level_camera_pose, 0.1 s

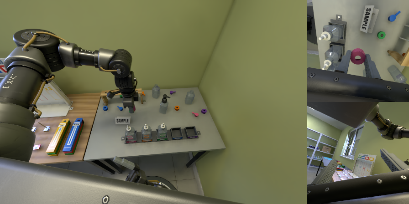R -153 455 54, -82 -50 27, 52 -47 71, 110. L -120 527 390, 0 100 1, -1 -1 100, 34. Base. Head 9 51. Camera 718, 0 77 64, 100 0 0
R462614263418450527552453571110 L470632347500600501499499600034 B500500500 E500500

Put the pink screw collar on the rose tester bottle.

R462613263418450527552453571110 L468631333500600500449500586030
